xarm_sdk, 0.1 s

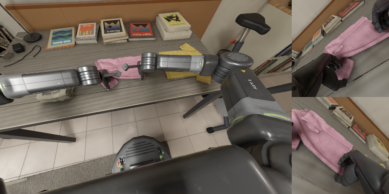R 559 -89 761, -1 0 -100, 100 0 -1, 33, tips 15 23 125, 21 71 125, 4 71 125, -13 72 122, -27 73 109. L 530 119 760, 0 0 -100, -100 0 0, 40, tips 15 -19 124, 21 -75 125, 4 -74 125, -13 -75 121, -28 -77 109. Base. Head -12 52. Camera 147 -15 1248, 46 -13 -88, -20 -98 4
right.set_servo_cartesian([558.7, -89.5, 760.7, -179.6, 0.2, 90.1])
right.set_gripper_position(291)
right.move_thumb(15.3, 23.1, 124.6)
right.move_index(21.3, 70.8, 125.4)
right.move_middle(3.9, 71.0, 125.3)
right.move_ring(-12.6, 71.6, 121.7)
right.move_little(-27.4, 73.4, 109.3)
left.set_servo_cartesian([529.7, 118.9, 759.7, -179.9, -0.1, -89.7])
left.set_gripper_position(355)
left.move_thumb(15.0, -19.3, 124.0)
left.move_index(20.9, -74.7, 125.1)
left.move_middle(4.0, -74.0, 124.9)
left.move_ring(-12.5, -74.8, 121.3)
left.move_little(-27.5, -77.2, 109.2)
base.move(0.0, 0.0, 0.0)
head.move(-11.9, 52.4)

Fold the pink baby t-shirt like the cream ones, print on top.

right.set_servo_cartesian([558.3, -89.2, 755.3, -179.6, 0.2, 90.1])
right.set_gripper_position(286)
right.move_thumb(15.4, 22.9, 124.7)
right.move_index(21.4, 70.7, 125.5)
right.move_middle(3.8, 70.9, 125.3)
right.move_ring(-12.6, 71.5, 121.7)
right.move_little(-27.2, 74.1, 109.3)
left.set_servo_cartesian([529.8, 118.4, 755.1, -179.8, -0.1, -89.7])
left.set_gripper_position(352)
left.move_thumb(15.2, -19.1, 123.9)
left.move_index(20.9, -75.0, 125.1)
left.move_middle(3.9, -74.0, 125.0)
left.move_ring(-12.6, -74.7, 121.2)
left.move_little(-27.5, -77.4, 109.2)
base.move(0.1, 0.0, 0.0)
